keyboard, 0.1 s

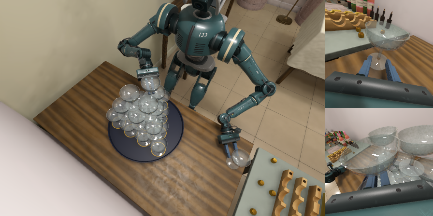R -34 662 491, 20 37 -91, -98 0 -22, 9. L 429 902 240, 20 37 -91, -98 0 -21, 38. Base. Camera 937, 3 86 51, 100 -3 0

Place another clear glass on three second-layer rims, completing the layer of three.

R> a1 f3 s3 x3 L> d3 s10
